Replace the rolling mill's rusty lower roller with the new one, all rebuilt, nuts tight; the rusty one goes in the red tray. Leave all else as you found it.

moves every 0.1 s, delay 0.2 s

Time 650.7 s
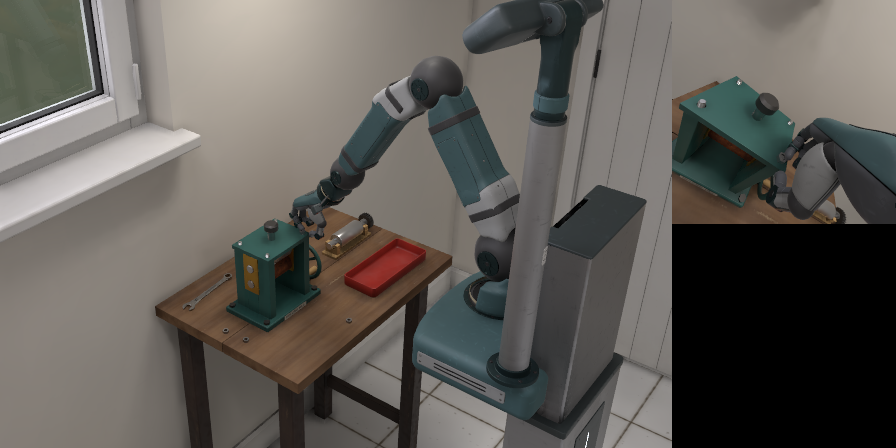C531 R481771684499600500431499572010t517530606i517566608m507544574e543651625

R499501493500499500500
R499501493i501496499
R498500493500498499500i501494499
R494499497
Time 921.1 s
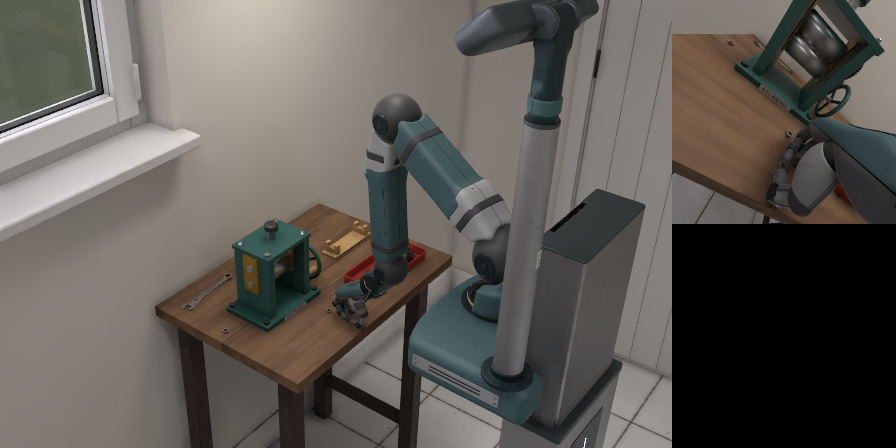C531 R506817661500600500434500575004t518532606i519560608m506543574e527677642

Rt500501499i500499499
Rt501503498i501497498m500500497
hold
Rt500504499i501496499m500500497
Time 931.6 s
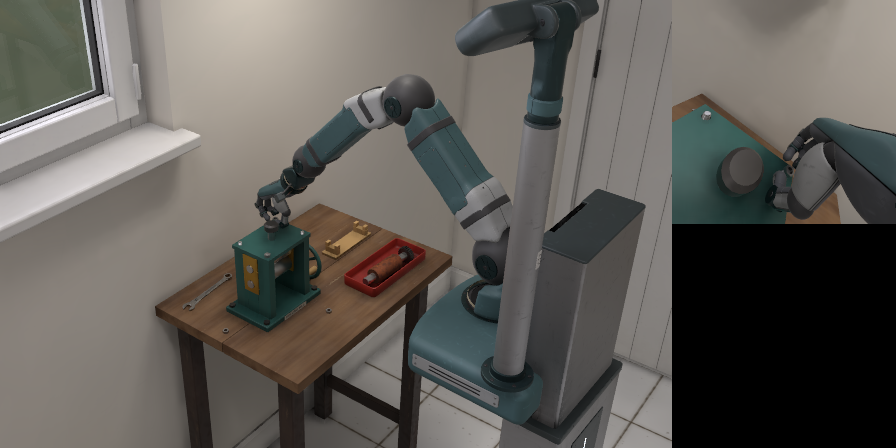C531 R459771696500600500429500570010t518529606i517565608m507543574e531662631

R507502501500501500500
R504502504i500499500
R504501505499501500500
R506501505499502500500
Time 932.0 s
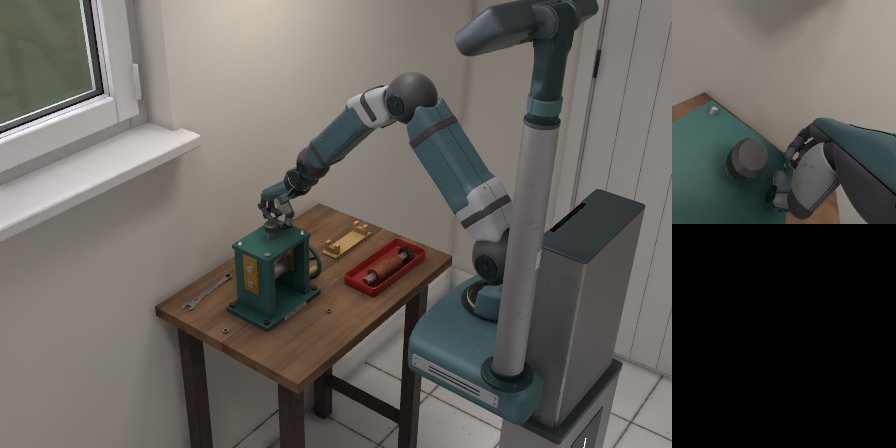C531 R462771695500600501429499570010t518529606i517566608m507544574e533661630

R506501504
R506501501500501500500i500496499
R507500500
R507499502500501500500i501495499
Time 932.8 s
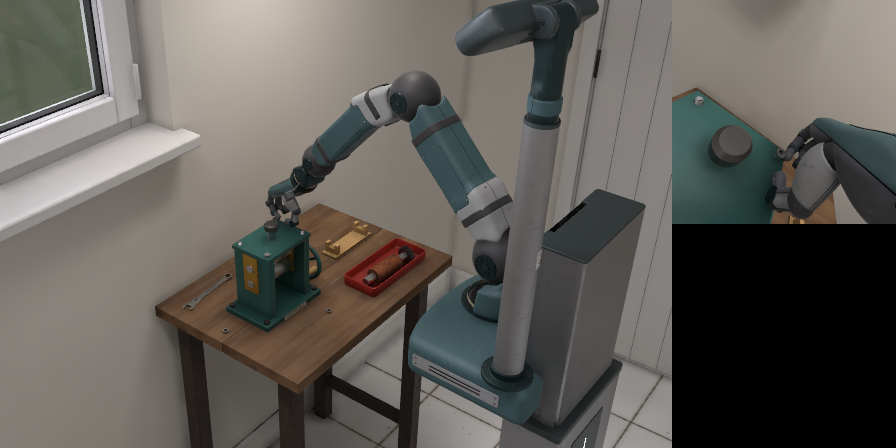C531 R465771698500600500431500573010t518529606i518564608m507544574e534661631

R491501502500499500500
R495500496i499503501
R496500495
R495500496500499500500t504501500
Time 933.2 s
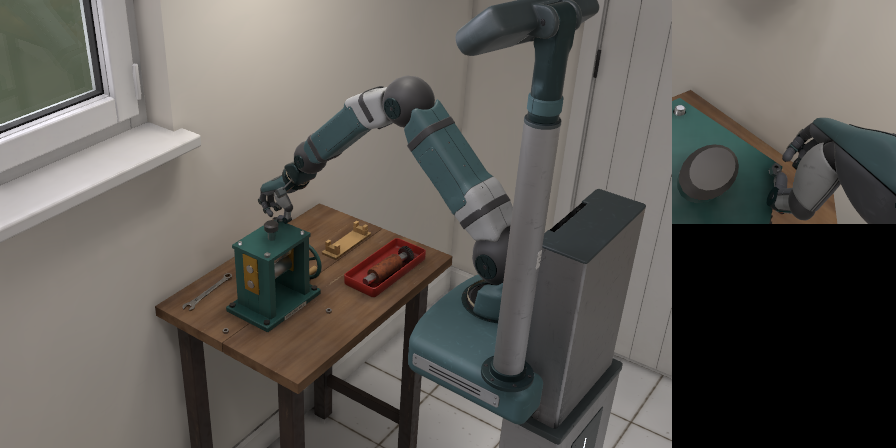C531 R461771701500600500431500572010t515529606i518563607m507544574e531664633

R494500497t505501500
R493500500501499500500t506502499
R492500502t505503498
R493499501500499500500t502504498
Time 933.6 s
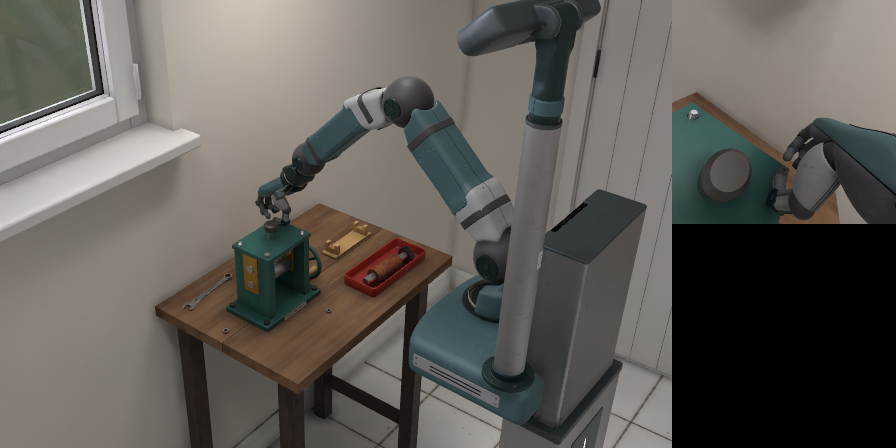C531 R459771699500600500430500571012t517527608i517565608m507544574e531664632

R497498497
R507498489t498504499
R516499485t498502499
R514501490t498500500
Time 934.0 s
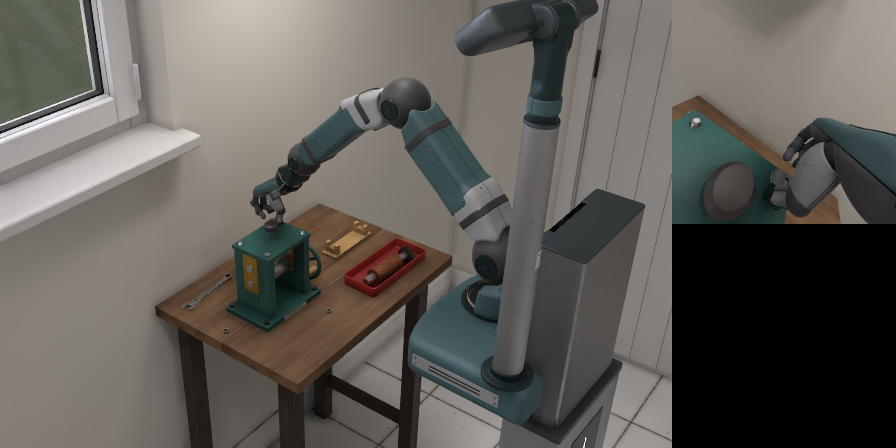C531 R457771698500600500429500570009t521530606i517565608m507544574e530664632

R509502498500501500500t498498501
R505503503i500499500
R504501505
R505501505499501500500
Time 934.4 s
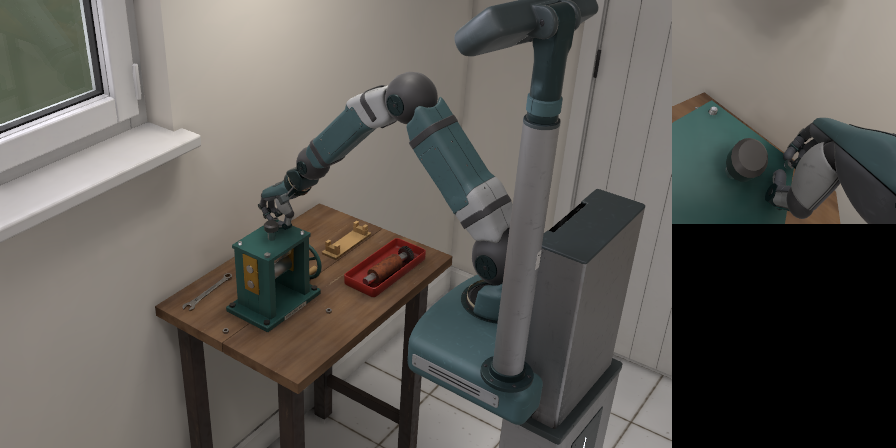C531 R462771695500600501429499571010t518530606i517566608m507544574e533661630

R506501504499502500500i500497499
R507501502
R507500500i501496499
R506499501500501500500i501495499
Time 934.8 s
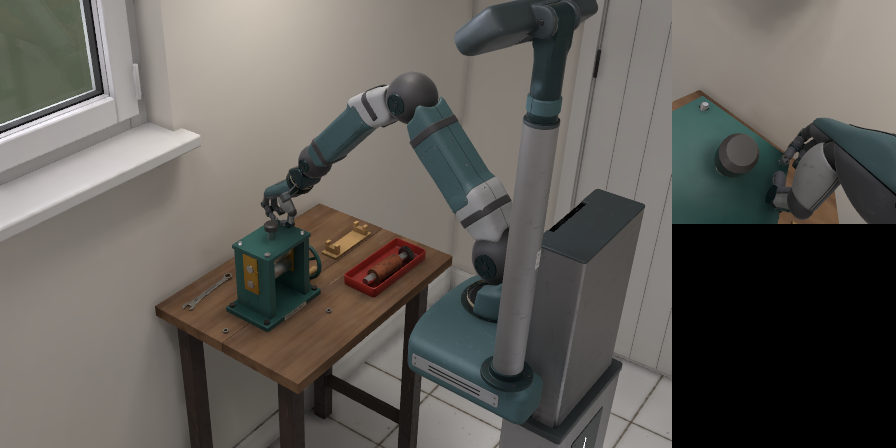C531 R464771697500600500430500572011t517529607i517567608m507544574e533661631

R504499504i501495498
R495499510i501495498
R485499515
R485501511i500501500
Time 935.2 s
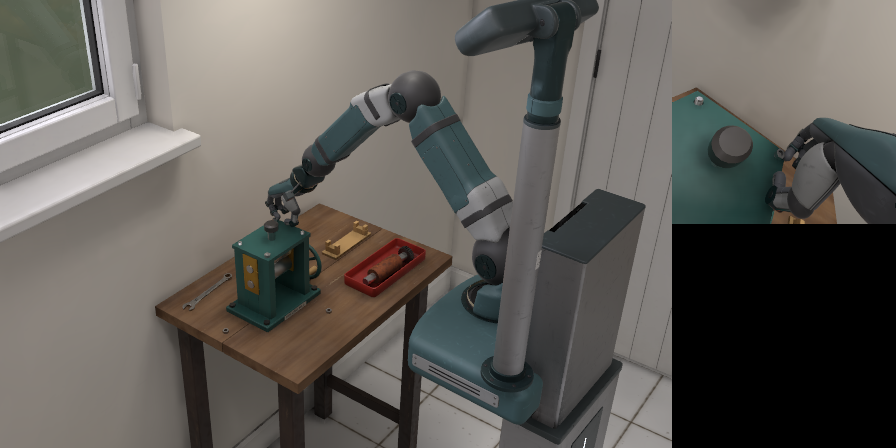C531 R465771698500600500431500573009t517529607i518564607m507544574e534661631

R491502502500499500500i499502501
R495501496
R496500495501499500500t503501499
R495501496501499500500i500501500
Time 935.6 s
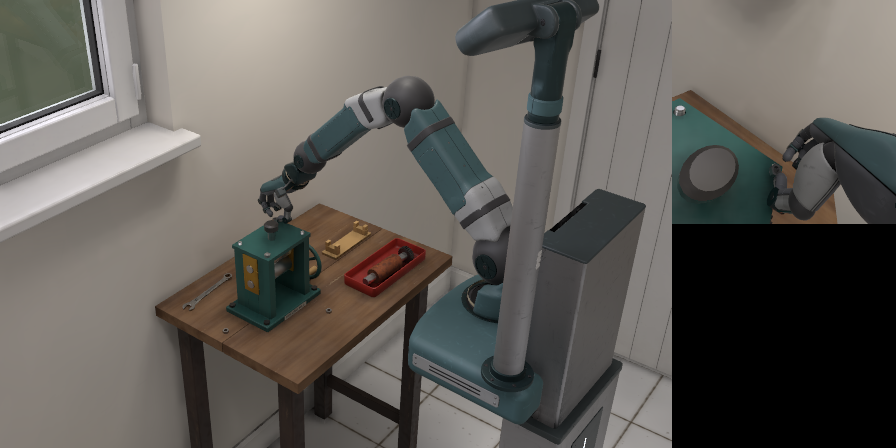C531 R461771701500600500431500572010t515529607i518563607m507544574e531664633

R494500497500499500500t506501499
R493500500
R492500502t505503498
R493499501500499500500
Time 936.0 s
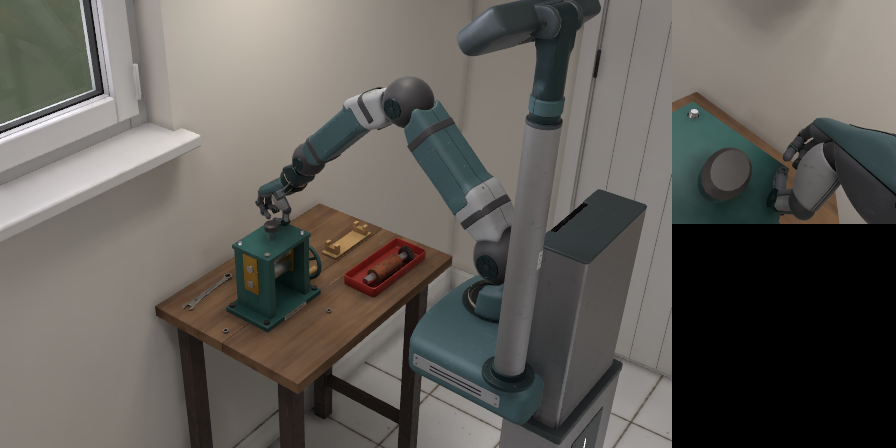C531 R459771699500600500430500571012t517527608i518564608m507544574e531664632

R497498497t500504498
R507498489t499503498
R516499485t498501499
R515500490t498499501
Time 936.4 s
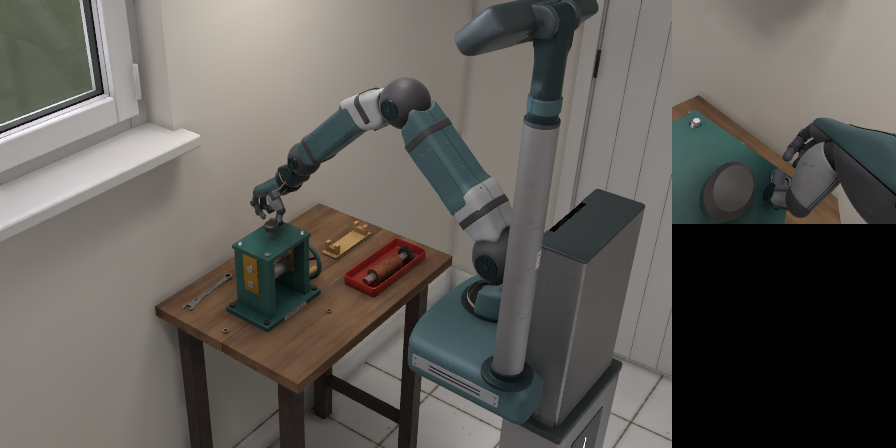C531 R457771698500600500429500570009t521530606i518565608m507544574e530664632

R509502498500501500500t498498501
R505503503
R505502505
R506502506500501500500i499498500
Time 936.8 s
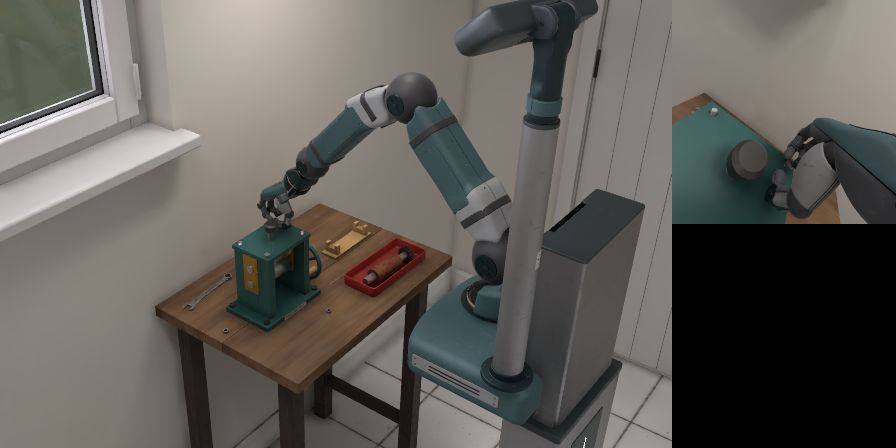C531 R462771695500600500429499570010t518530606i518566607m507544574e533661630

R507502505499502500500i499496500
R506501502
R506500500500501500500i500495499
R507500501500501500500
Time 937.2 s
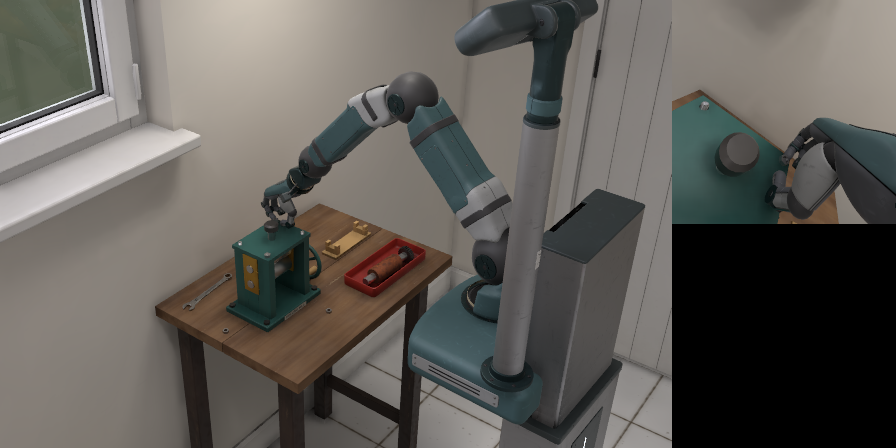C531 R464771697500600500430500572011t518529606i517567609m507544574e533661631

R505499504i501494498
R495499511
R485499516
R485502510i500501500
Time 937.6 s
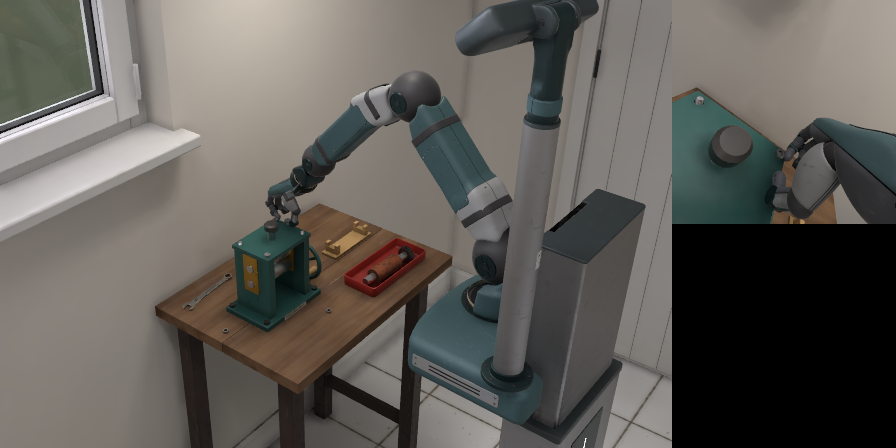C531 R465771698500600500431500573009t518529606i518563608m507544574e534661631

R491502502500499500500i500502500
R495500496
R496500495t502501500i499502500
R495500496501499500500t504501500
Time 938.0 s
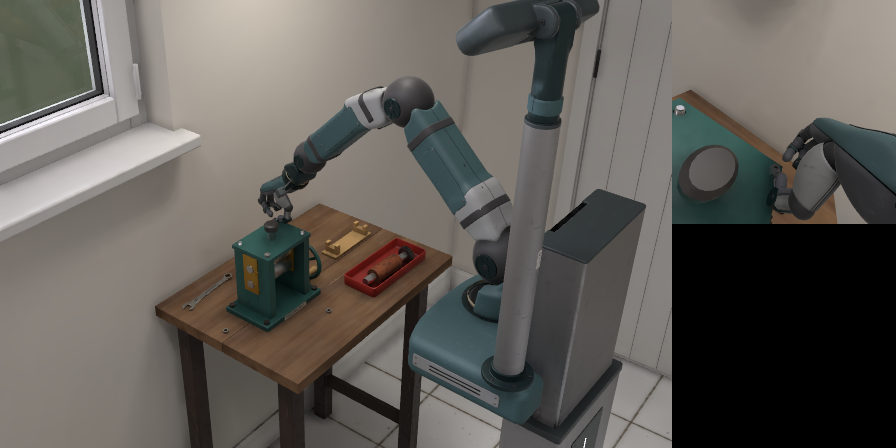C531 R461771702500600500431500572010t515529606i518563607m507544574e531664633

R494500497501499500500t505501500
R493500499t506502499
R492500502500499500500
R493500501t503504498
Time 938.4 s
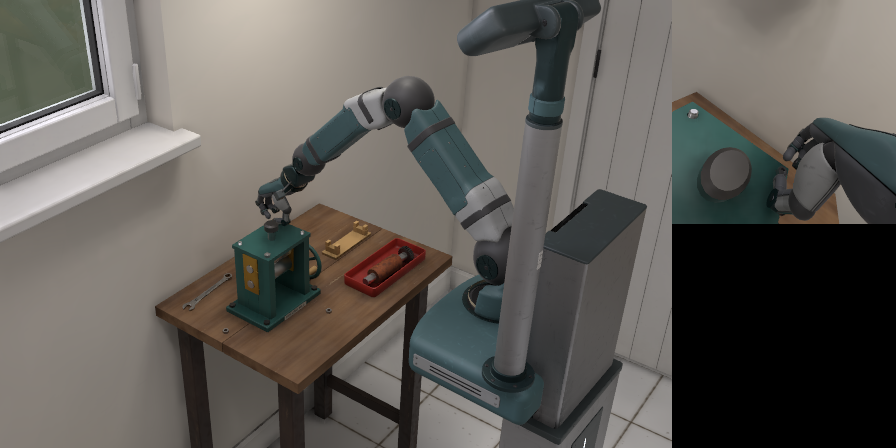C531 R459771699500600500429500571012t516527608i518565607m507544574e531664632

R496498498t500504498
R502498493
R509499491t498502499
R511500498500501500500t498499500
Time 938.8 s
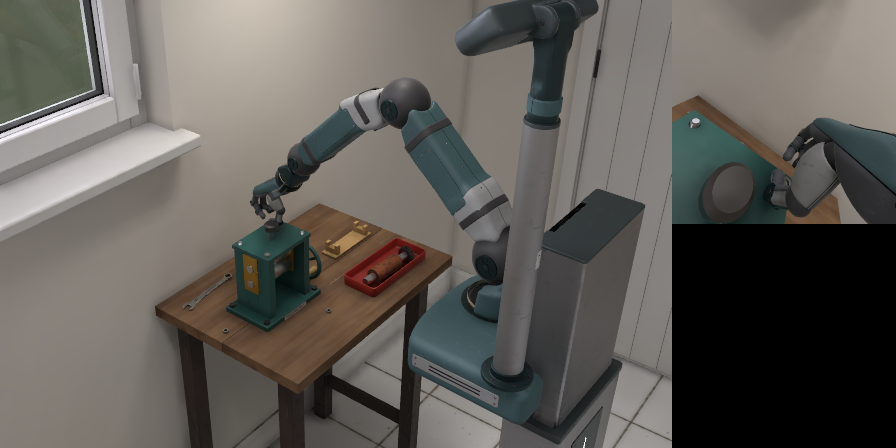C531 R457771698500600500429500570009t520530606i518565607m507544574e530664632

R510501505t498498501
R506501505500501500500
hold
hold
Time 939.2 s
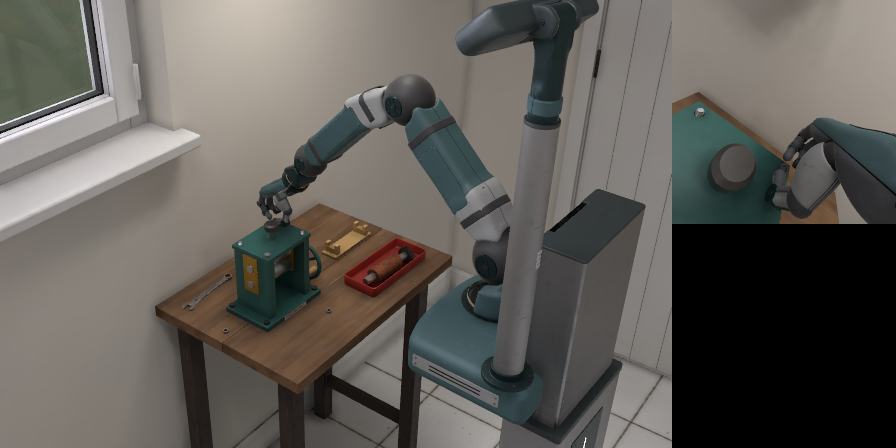C531 R461771698500600500430500571009t518530606i518565607m507544574e532662631

hold
hold
R495500495500499500500
R492499491500498500500
R498499490
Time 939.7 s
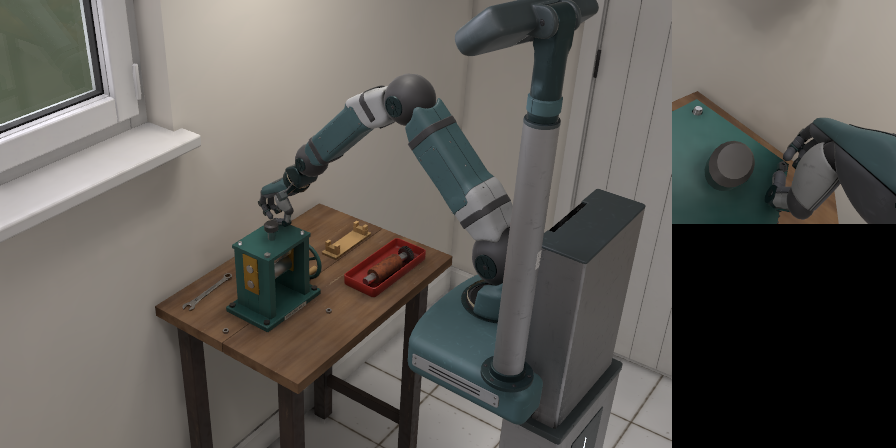C531 R461771698500600500430500571010t518529606i518565607m507544574e532662631

R506500492
R508500497
R507502501500501500500
R505502505i500499500
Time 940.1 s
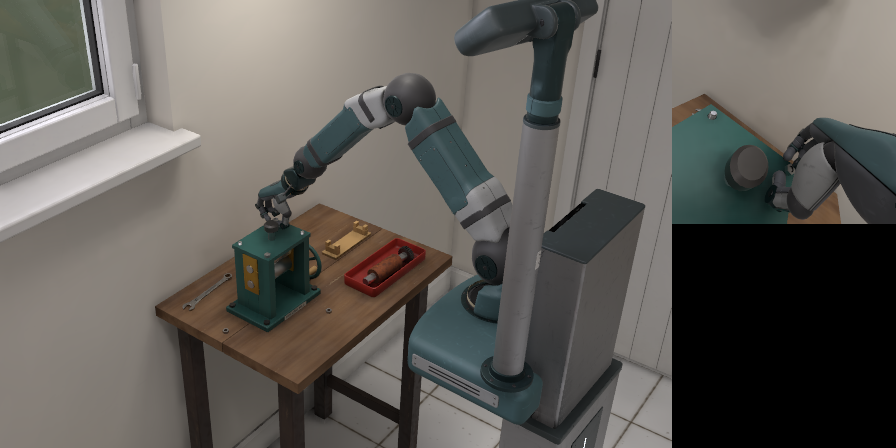C531 R461771694500600500429500570010t518529606i518565607m507544574e532661630

R505501506
R507501506499502500500
R508501505i500497500
R507501502
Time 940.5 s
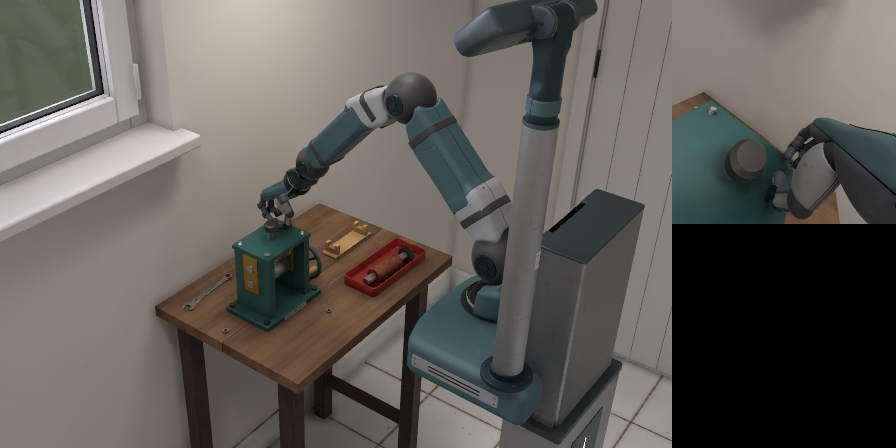C531 R462771695500600501429499570011t518529606i517567608m507544574e533661630

R506500500500501500500i501495499
R506500501
R504499504500501500500i501494498
R495499511
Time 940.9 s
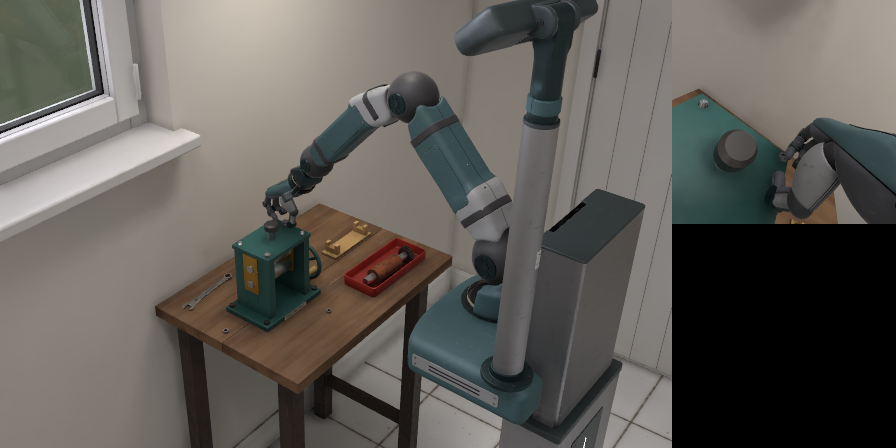C531 R465771697500600500431500572012t518529606i517567609m507544574e534661631

R485499515
R485501510i500501500
R491502502500499500500i500502501
R494501498t501503499
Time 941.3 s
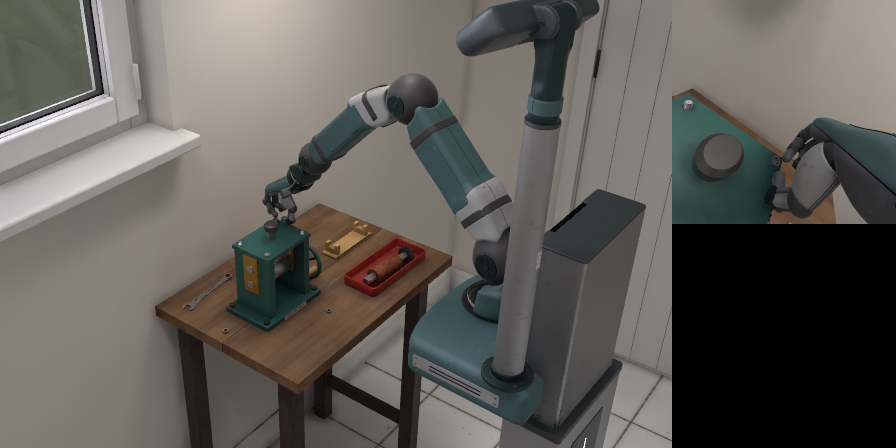C531 R462771701500600500431500573009t518529606i518562607m507544574e532663633

R495501496i500502500
R495501496500499500500
R494500498t504503498
R493500500501499500500t505503498
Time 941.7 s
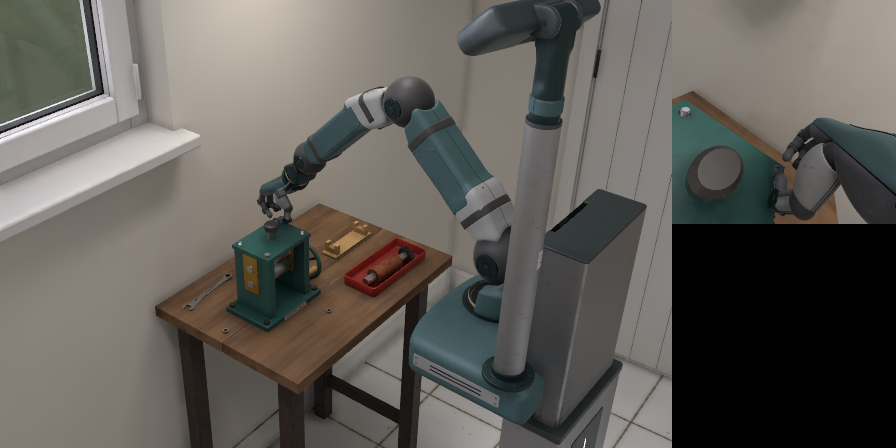C531 R460771700500600500430500572011t514528607i518564608m507544574e531664633

R492500502t505504497
R492499501500499500500t503505497
R496498498
R507498490t499504498
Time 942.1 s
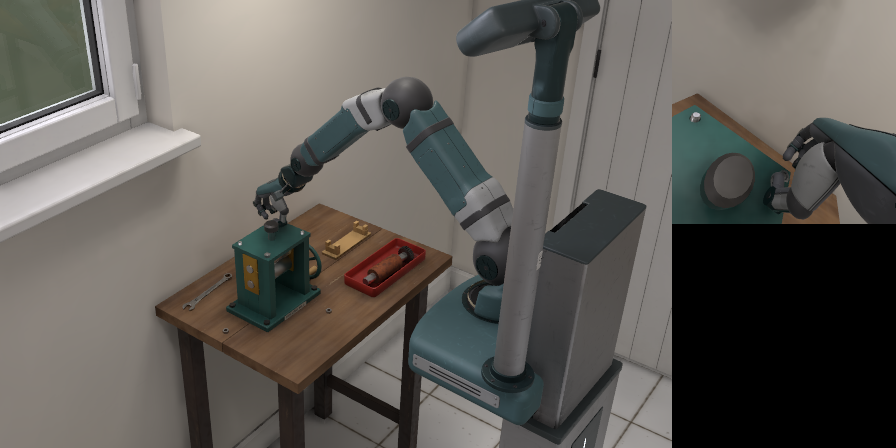C531 R458771699500600500429500570012t520527607i518565607m507544574e530664632

R516499484t498501500
R515500489t498498501
R509502498500501500500t498497502
R504503504
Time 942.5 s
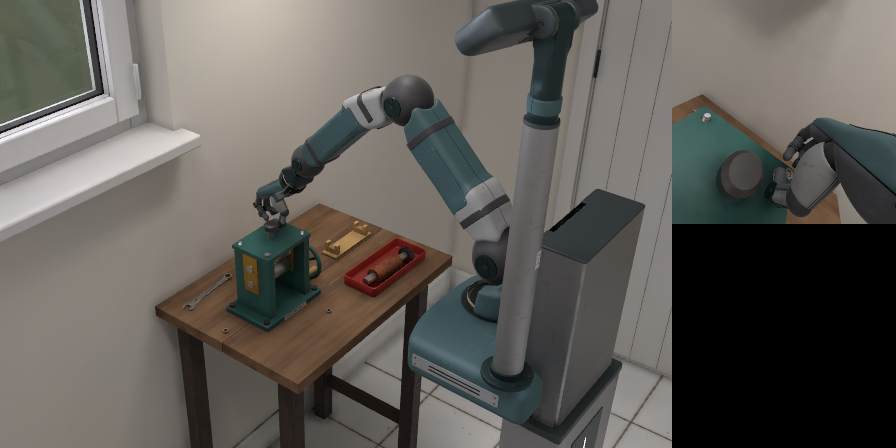C531 R460771695500600500429500570007t520532604i518565607m507544574e532662630

R504502506i499498500
R506501505499501500500
R507501504499502500500i499497500
R506500502i500496499
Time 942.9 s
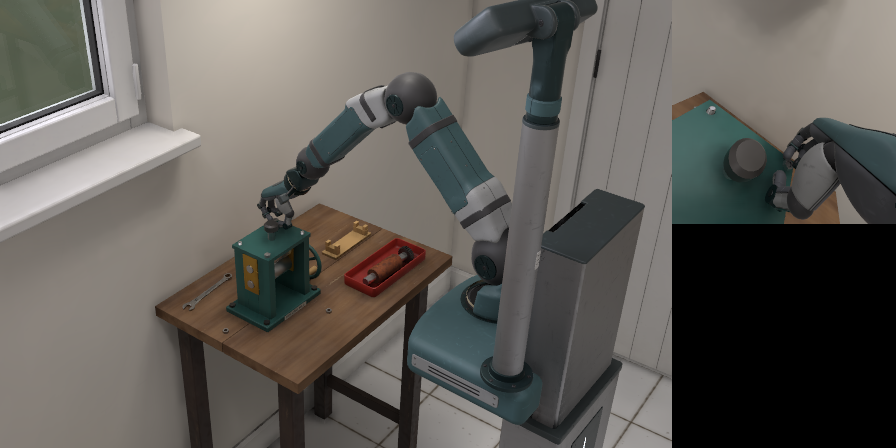C531 R462771696500600501429500571011t518530606i518567608m507544574e533661630

R506500500500501500500i500495499
R507500502
R505499505500501500500i501494498
R495499510
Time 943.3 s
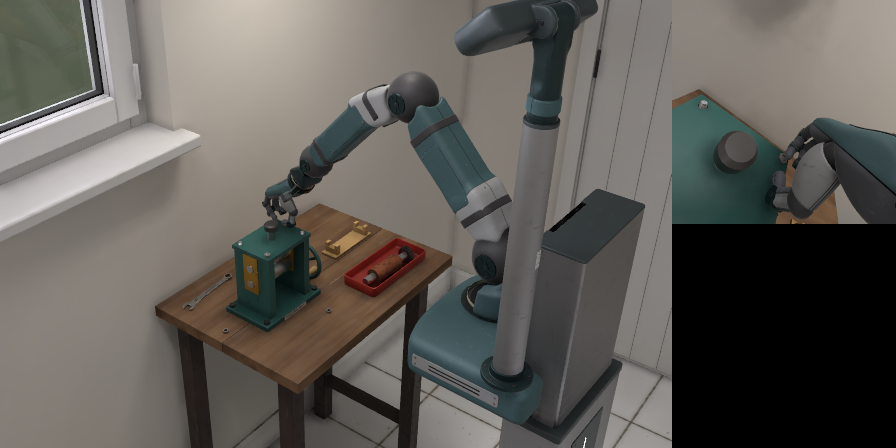C531 R464771697500600500431500572011t518529606i517567609m507544574e534661631

R485499515
R485501510500499500500i500501500
R490502502i500502501
R495501496
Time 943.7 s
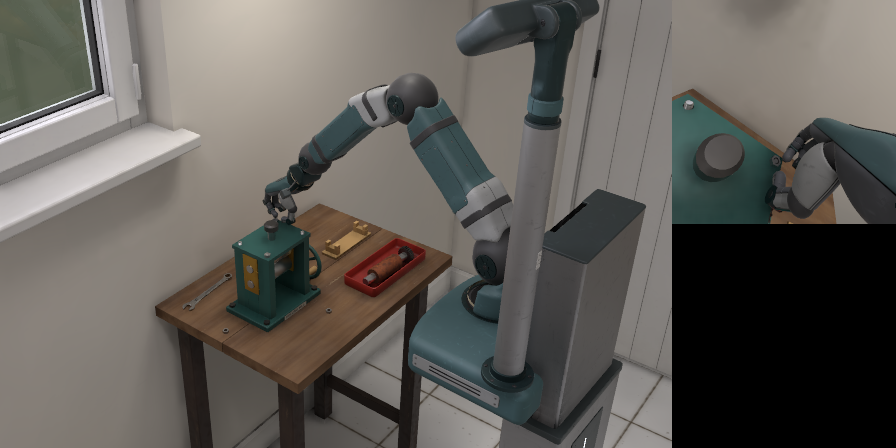C531 R462771701500600500431500573009t518529606i518562607m507544574e532663633

R496501495500499500500i500502501
R495501495t506501500
R493501495500499500500
R492501496501499500500t509501500
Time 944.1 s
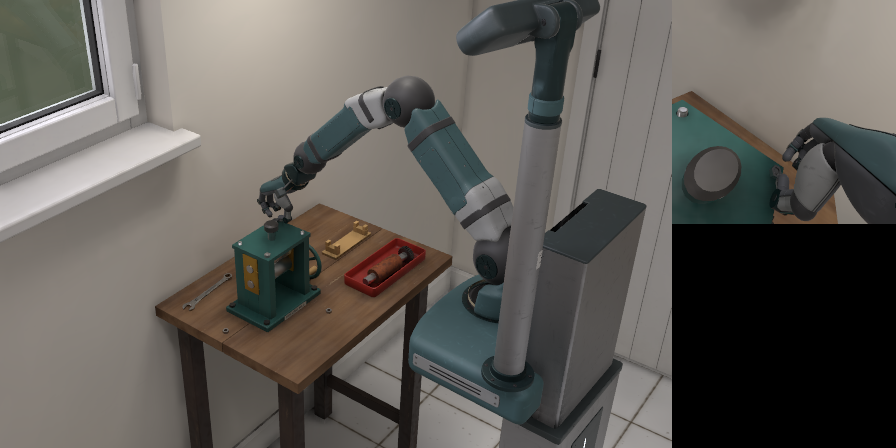C531 R460771701500600500430500572009t512529606i518564608m507544574e531664633

R491501497501499500500t513501499
R490501496500499500500t515502498
R491501496500499500500t515504497
R505500493t505504497
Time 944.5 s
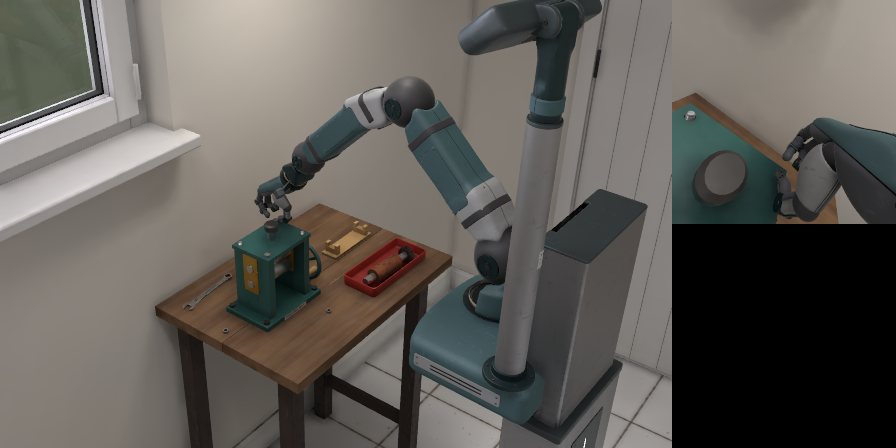C531 R459770699500600500429500571013t509527608i518565608m507544574e531664632

R519499487t497500500
R518499491500501500500t495499501
R510502500500502500500t495499501
R505503505
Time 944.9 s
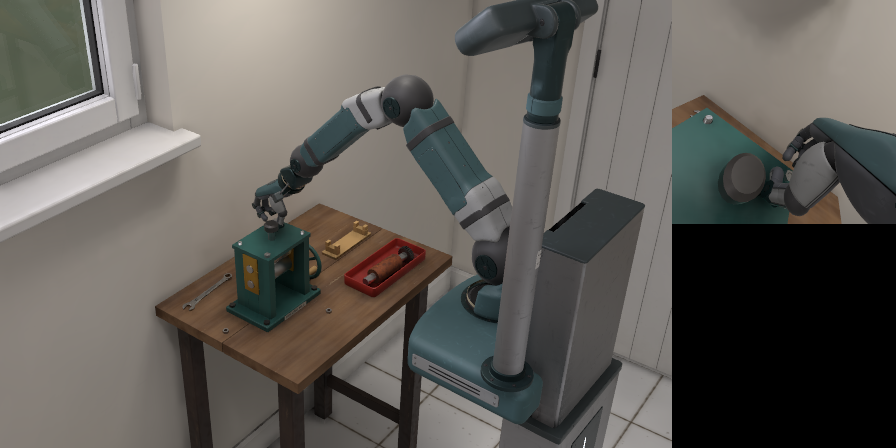C531 R460771695500600500428500570009t523531605i518565608m507544574e531662630

R505502506i499500500
R507502506i499499500
R507502504500501500500i499497499
R505501501500501500500
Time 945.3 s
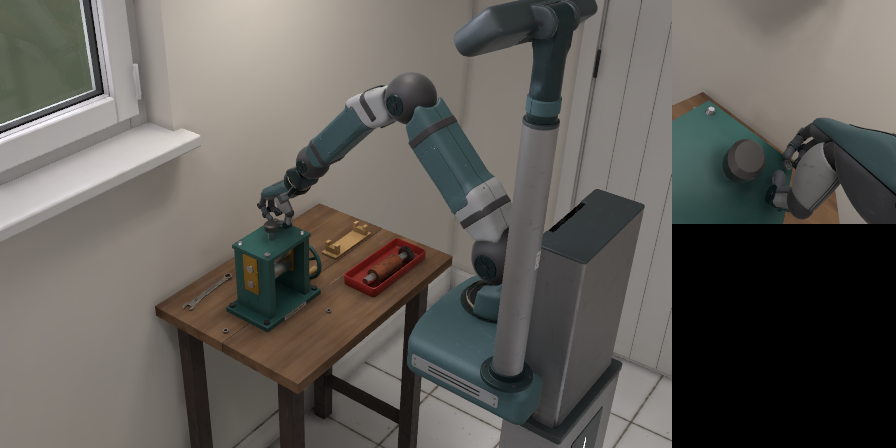C531 R462771696500600501429500571011t518530606i518567608m507544574e533661630

R505500499499501500500i500496499
R506499501499501500500
R505499503500501500500i500495499
R498499507
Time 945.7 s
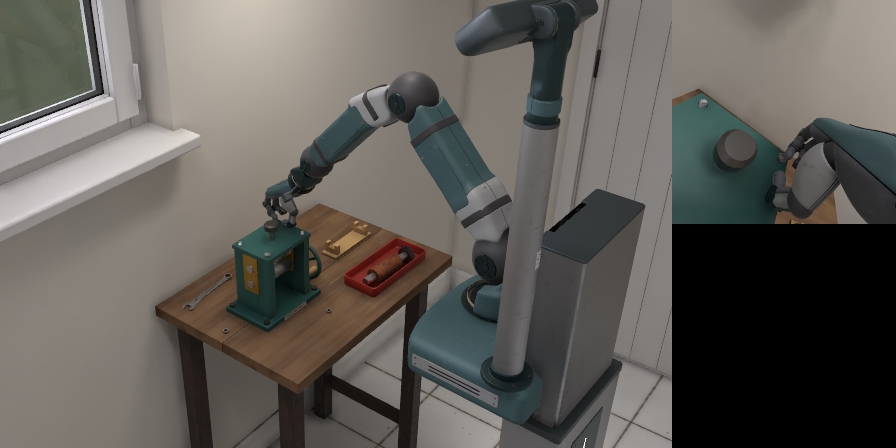C531 R464771697500600500431500572011t518529606i517567608m507544574e534661631

R492499509i500497499
R489501503500499500500i500501500
R490501495500498500500
R494500494i500502500
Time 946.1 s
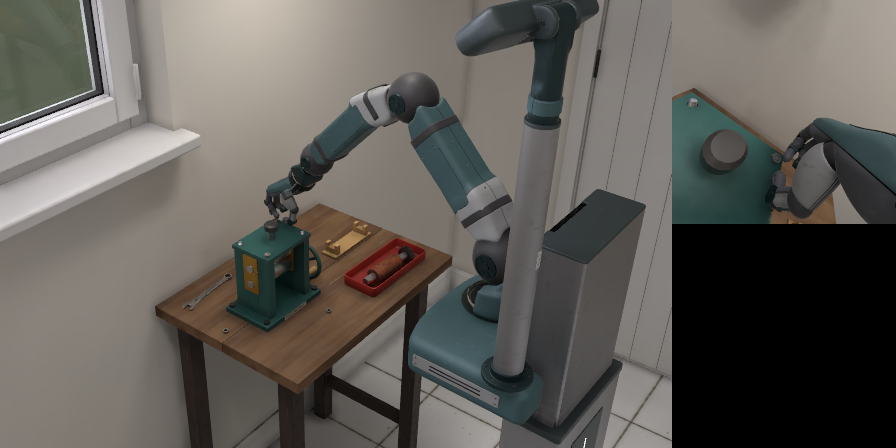C531 R464771700500600500431500573009t518529606i518562608m507544574e533662632

hold
hold
hold
R495499495500499500500
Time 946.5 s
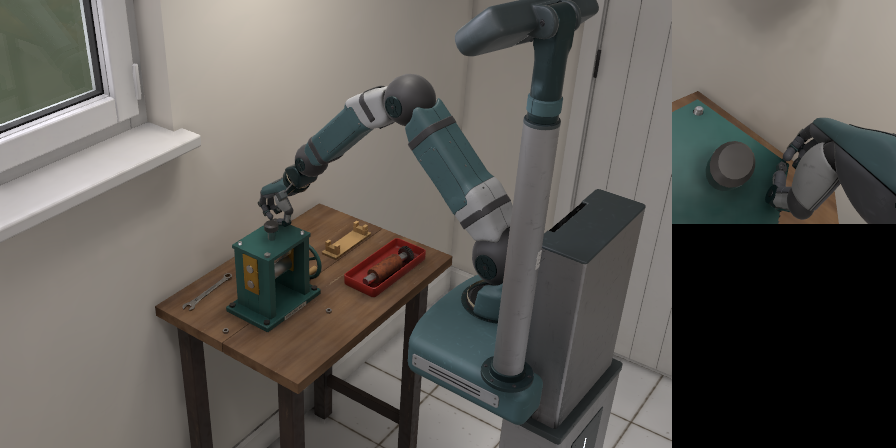C531 R461771698500600500430500571009t518530606i518564607m507544574e532662631

R492499491500498500500
R498499491
R506500493
R508500497
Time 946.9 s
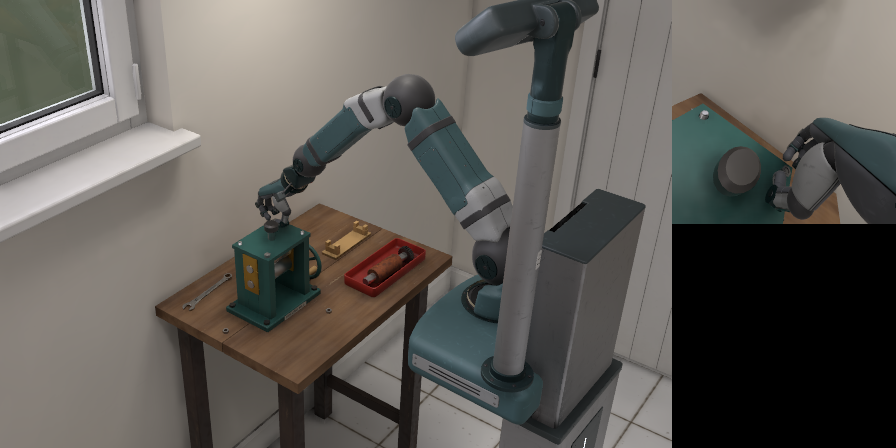C531 R459771696500600500429500570009t518530606i518564607m507544574e531662631

R507502501500501500500
R505502504
R505501505
R506501506499502500500i499500501
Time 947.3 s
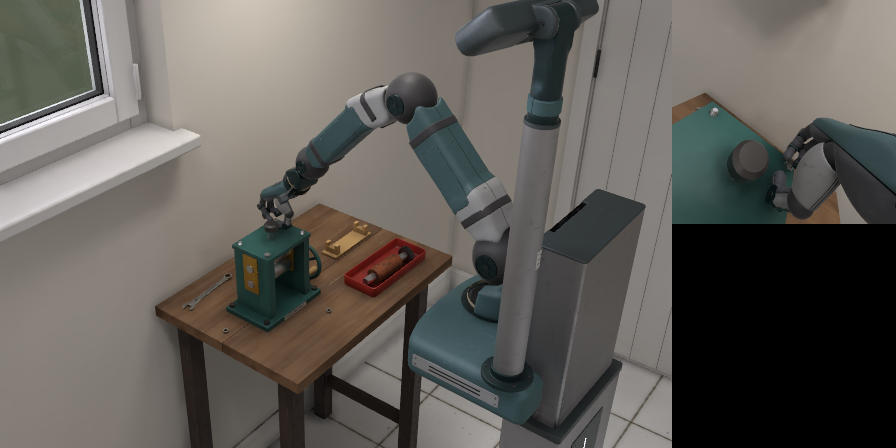C531 R461771694500600500429500570010t518530606i518565607m507544574e532661630

R508502506
R508501503500502500500i499497500
R506501500
R506500501i500496499
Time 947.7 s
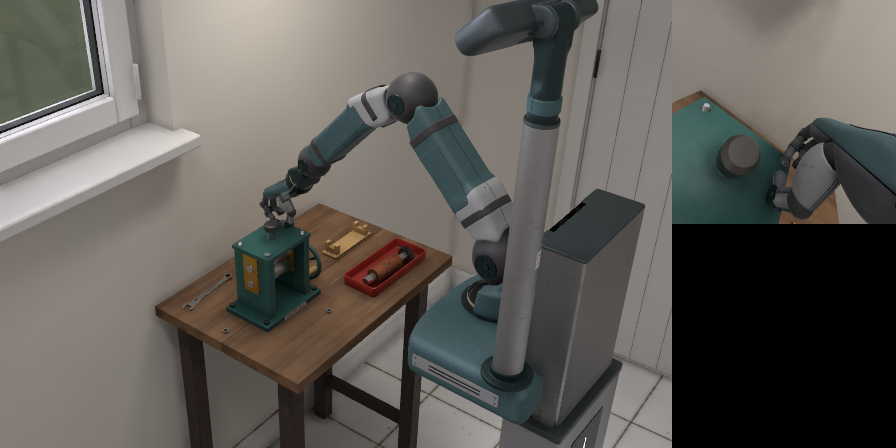C531 R463771697500600500430500571011t518530606i517567608m507544574e533661631

R505499504500501500500i500495498
R497499511i500495498
R490500515i500497499
R489501511i500501500
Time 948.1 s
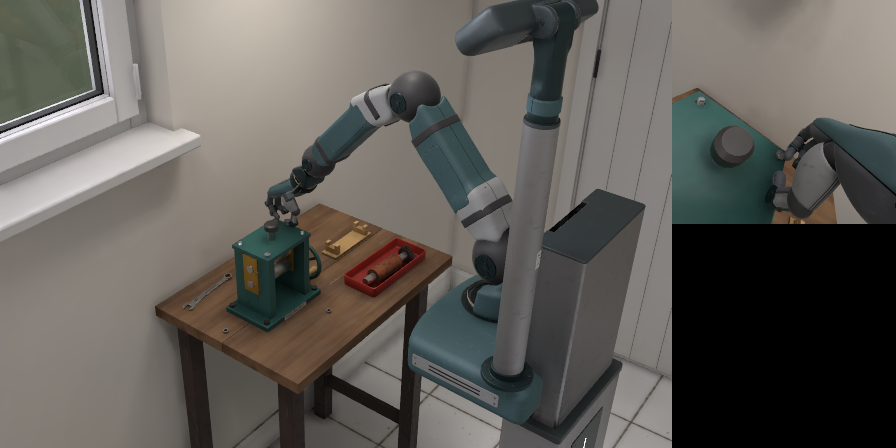C531 R466771698500600500431500573010t518529606i517565608m507544574e534660631

R492501504
R494501497500499500500
R494501494500498500500
R492501493
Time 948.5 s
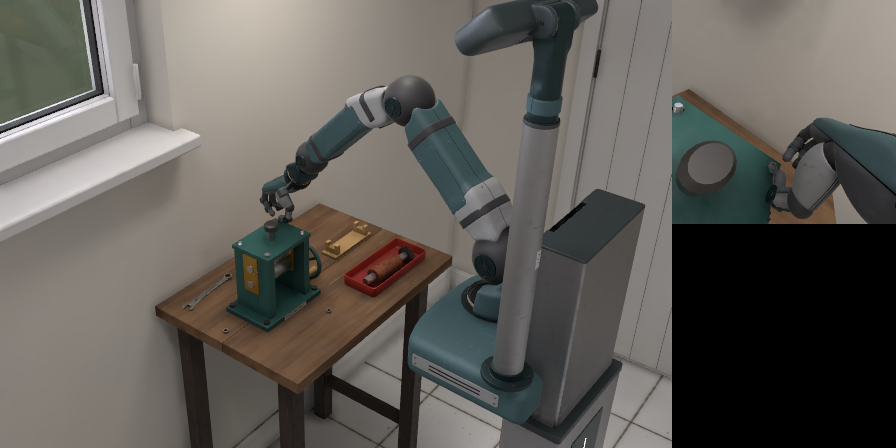C531 R462771702500600500431500573009t517529606i518564607m507544574e532664633

R491500492500498500500t505499500
R490500491500498500500
R490500490500498500500t511500500
R497500489t510502499
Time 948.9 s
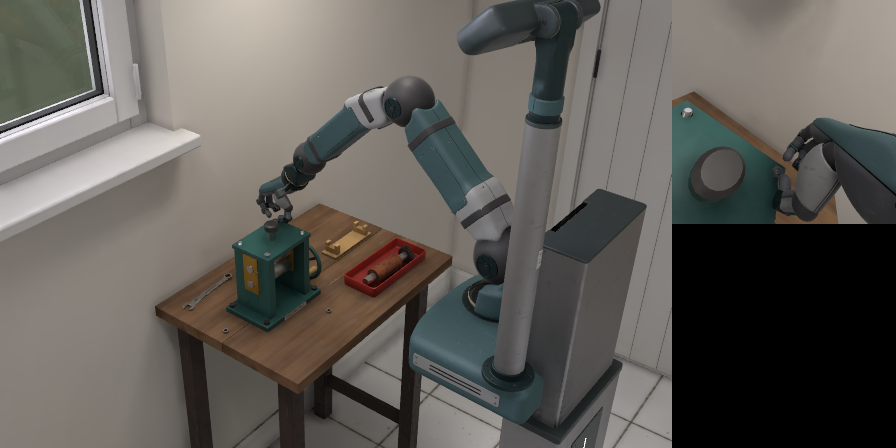C531 R460771700500600500430500571010t509529606i518564607m507544574e531664632

R509500490t503501499
R512500494t499500500
R509501499500501500500
R507502504t498500500
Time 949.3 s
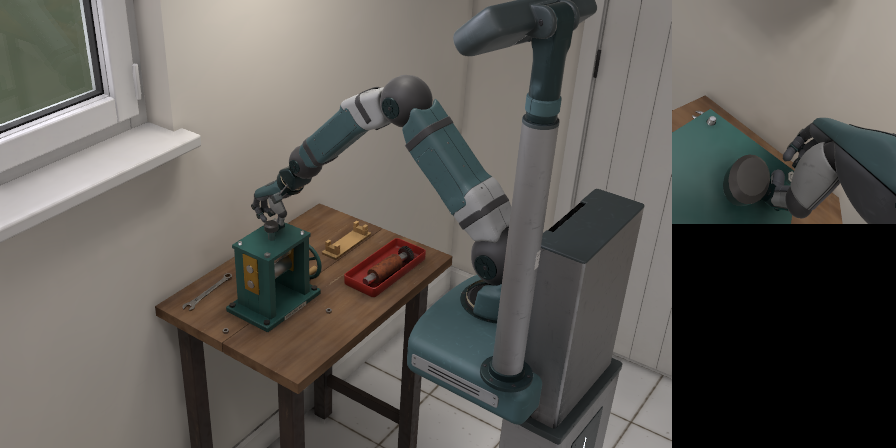C531 R459771695500600500428500569010t520529606i518564607m507544574e531662630

R507501506500502500500
R507500507t499500500
R509500507500502500500
R509500507500502500500
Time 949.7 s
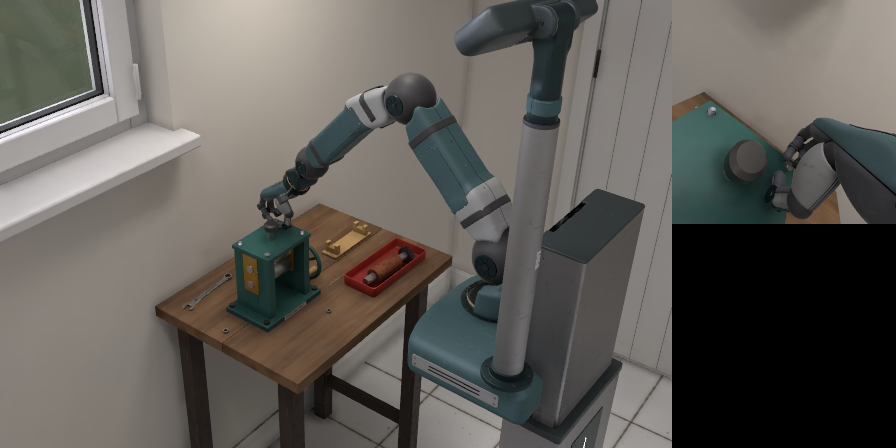C531 R461771695500600500429500571010t518529606i518566608m507544574e532661630

R506499507500502500500i500497500
R498499510i500498500
R492499512i500499500
R491501508i500501500
